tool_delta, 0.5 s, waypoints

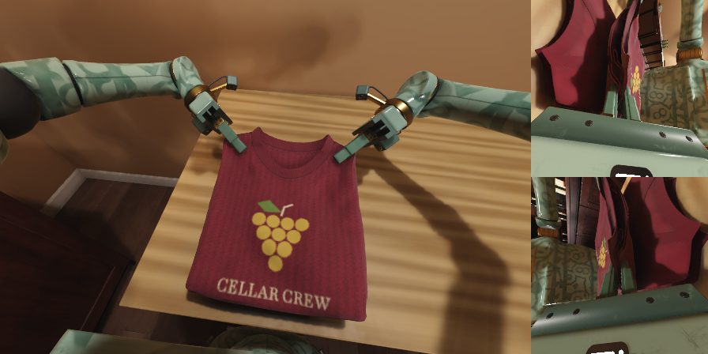R 157 315 292, -79 42 -45, 8 80 60, 8. L -54 314 321, 65 41 -63, -8 -79 -60, 8. Base. Head 6 53. Camera 434, 0 80 60, 100 0 0

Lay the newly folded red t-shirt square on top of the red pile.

R495528506509500510500 L495471506491500489499
